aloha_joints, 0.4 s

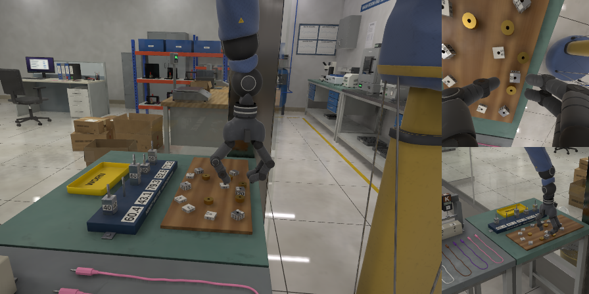R joints -30 109 -88 124 29 -14 -5, -48 -689 59, 0 0 -100, 2 100 0, 46, tips 0 -41 169, 15 27 160, -15 28 160. Torso joints 903. Base. Camera 629 -837 373, -94 12 -31, 12 99 3
[-0.517, 1.909, -1.539, 2.169, 0.505, -0.242, -0.092, 0.30, 0.000, -0.041, 0.169, 0.015, 0.027, 0.160, -0.015, 0.028, 0.160, 0.903, 0.000, 0.000, 0.000]

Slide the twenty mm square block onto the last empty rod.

[-0.516, 1.910, -1.538, 2.171, 0.502, -0.242, -0.092, 0.19, 0.000, -0.028, 0.158, 0.015, 0.022, 0.160, -0.015, 0.024, 0.160, 0.903, 0.000, 0.000, 0.000]
